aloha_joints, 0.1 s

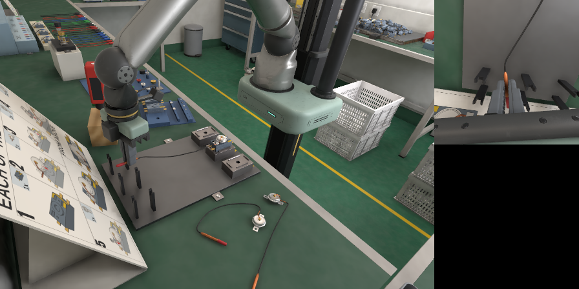R joints -16 47 -6 84 6 50 -7, 628 123 73, 0 0 -100, -26 97 0, 5. Torso joints 465. Base. Camera 772 632 503, -50 -63 -60, -82 57 8
[-0.275, 0.813, -0.107, 1.463, 0.105, 0.870, -0.128, 0.05, 0.465, 0.000, 0.000, 0.000]

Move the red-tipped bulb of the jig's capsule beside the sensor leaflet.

[-0.264, 0.851, -0.097, 1.478, 0.103, 0.816, -0.157, 0.05, 0.465, 0.000, 0.000, 0.000]
